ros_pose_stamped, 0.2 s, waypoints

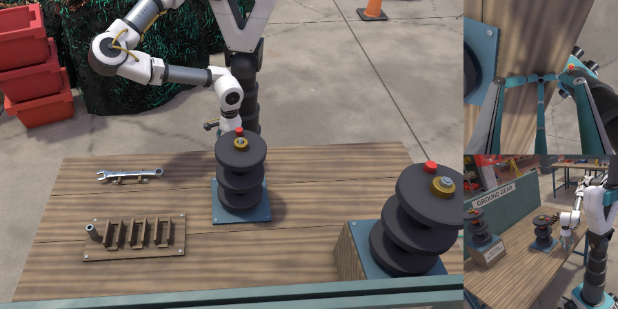R 284 26 12, 0 0 -100, -99 -13 0, 14, tips 0 -13 199, 12 7 199, -12 7 199. Base. Camera 1139 296 971, -65 -20 -73, -29 96 -1
pose: {position: {x: 0.2841, y: 0.0261, z: 0.0116}, orientation: {x: -0.752, y: 0.659, z: 0.000, w: 0.002}}
gripper: {position: 0.0138}
thumb: {thumb_x: 0.0000, thumb_y: -0.0128, thumb_z: 0.1985}
index: {index_x: 0.0115, index_y: 0.0071, index_z: 0.1990}
middle: {middle_x: -0.0117, middle_y: 0.0068, middle_z: 0.1991}
base: {forward: 0.0000, left: 0.0000, turn_left: 0.000}

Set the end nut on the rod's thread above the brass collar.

pose: {position: {x: 0.2892, y: 0.0214, z: 0.0238}, orientation: {x: -0.758, y: 0.653, z: 0.000, w: 0.002}}
gripper: {position: 0.0000}
thumb: {thumb_x: 0.0000, thumb_y: -0.0005, thumb_z: 0.1944}
index: {index_x: -0.0032, index_y: -0.0018, index_z: 0.1926}
middle: {middle_x: 0.0053, middle_y: -0.0031, middle_z: 0.1921}
base: {forward: 0.0000, left: -0.0002, turn_left: 0.000}
